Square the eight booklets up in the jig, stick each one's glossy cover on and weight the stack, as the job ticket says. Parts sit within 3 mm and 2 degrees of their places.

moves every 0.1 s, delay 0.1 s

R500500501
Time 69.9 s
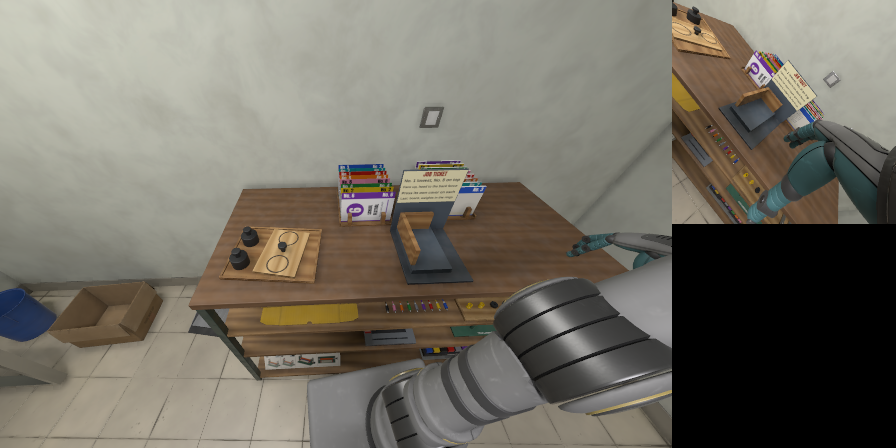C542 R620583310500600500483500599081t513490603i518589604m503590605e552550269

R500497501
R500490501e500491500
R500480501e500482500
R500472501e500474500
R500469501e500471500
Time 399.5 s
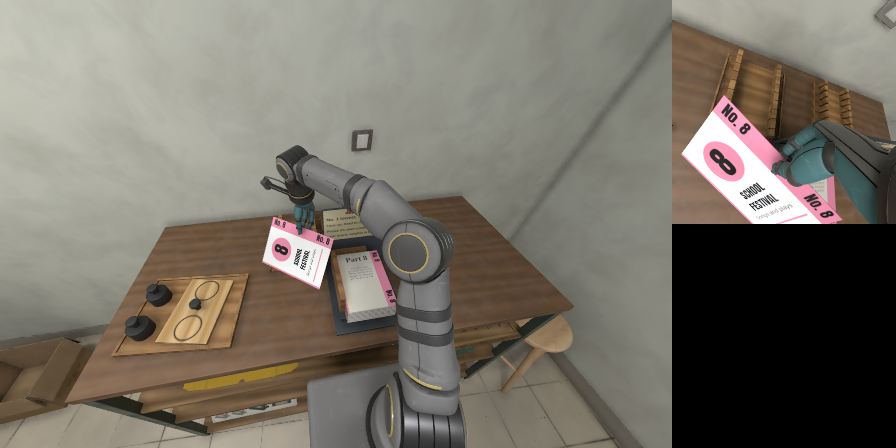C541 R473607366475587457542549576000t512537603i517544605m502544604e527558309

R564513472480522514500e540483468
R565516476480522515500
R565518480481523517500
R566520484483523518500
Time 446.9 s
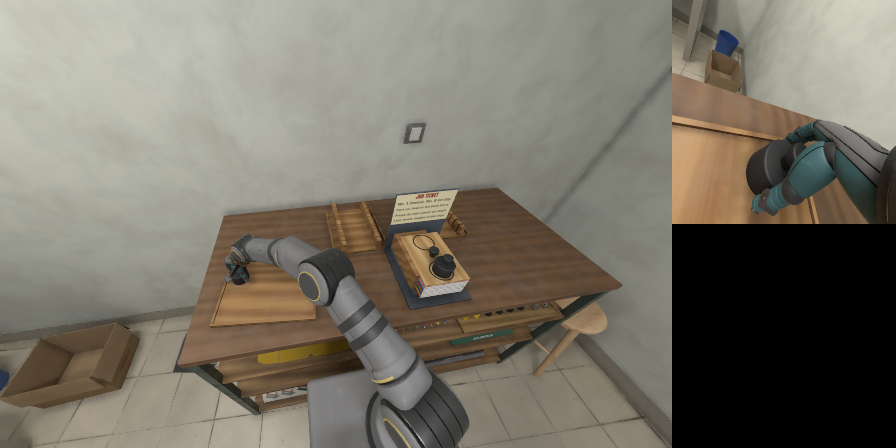C541 R417662370500600500419501559071t513498604i517581606m504581605e498586313

hold
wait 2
Rt500503500i500498500m500497500
Rt500505500i500496500m500495500
Rt500505500
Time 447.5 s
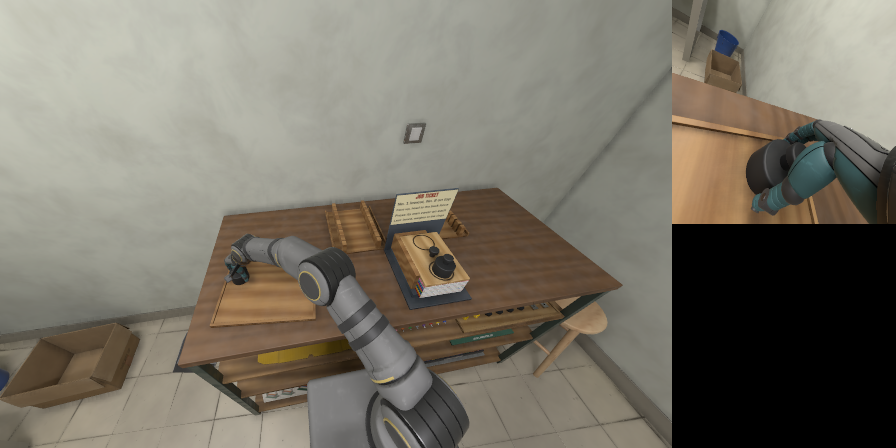C541 R417662369500600500419501559068t513499605i517580606m504580605e498586313

Rt500505500i500496500m500495500
Rt499505500i500496500m500495500
Rt499505500i500496500m500495500
Rt500505500i500496500m500495500
Rt500499500i500496500m499500500
Rt500505500i500498500m500498500
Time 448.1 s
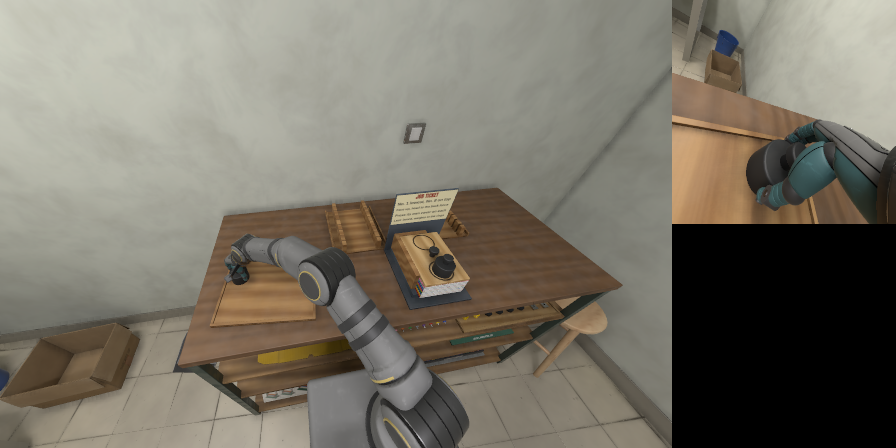C541 R417662369500600500419501559056t513504604i517573606m503573605e498586313

Rt501516499i500492500m500495499
Rt501527496i500486499m500491498
Rt502529495i500483498m500490498
R501498501t501529495i499481498m501489498
R501489501m501488499
R502479500
R503467501
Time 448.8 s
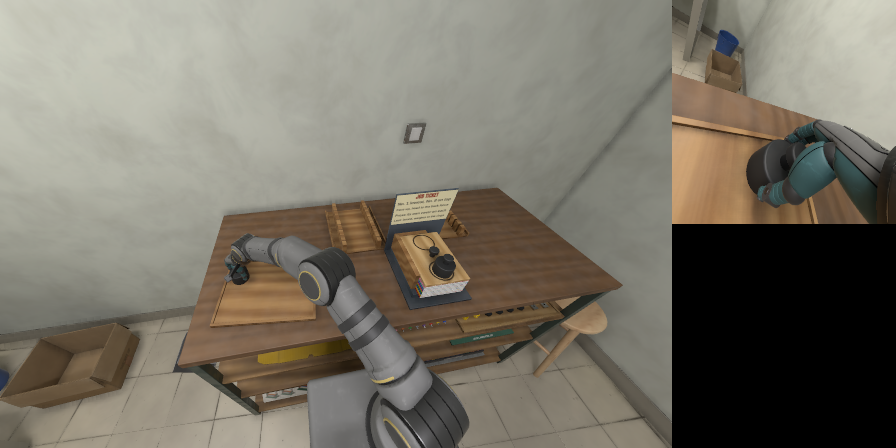C542 R413666367501600499418501557052t513507605i518572605m503572605e495590311

R507459500501500501500
R517456501
R530459502
R548465504
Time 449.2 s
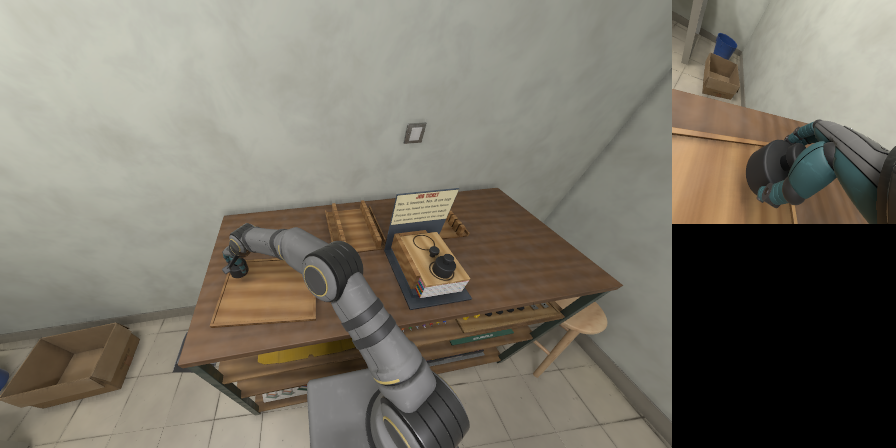C542 R416655367500600500418500557052t513507605i518572606m503572606e498584309

R562471505
R573476506
R579479507
R582483507
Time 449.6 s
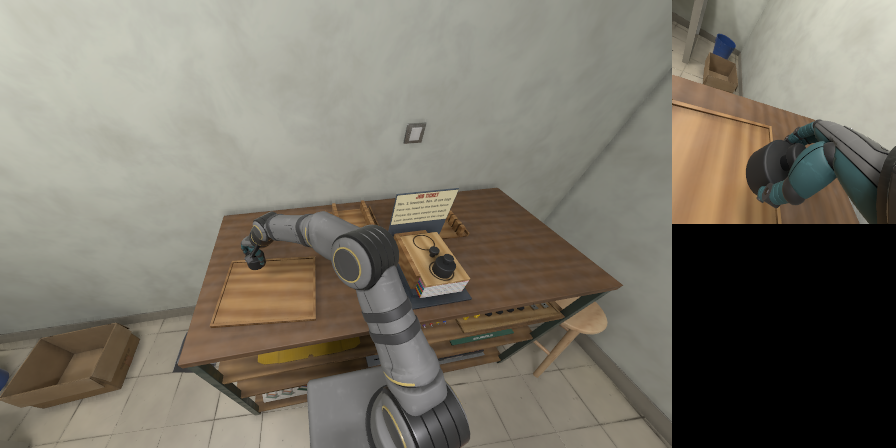C542 R435647369500600500418500557052t512507605i518572606m503572606e511573308

R583485507
R583487506
R583488506e554487487
R583489507e552491486
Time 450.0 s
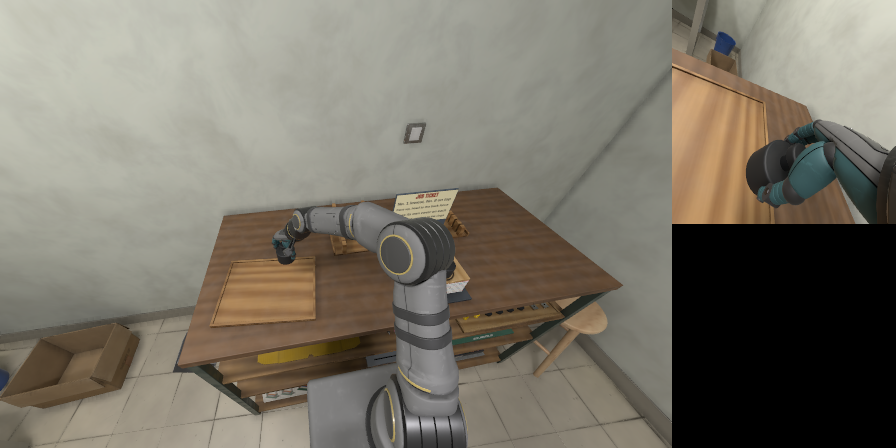C542 R460643371500600501418500558052t512507605i518572606m503572606e528565304

R583489507e549494485
R583489507e544496483
R583490507e540498483
R583490508e537501483
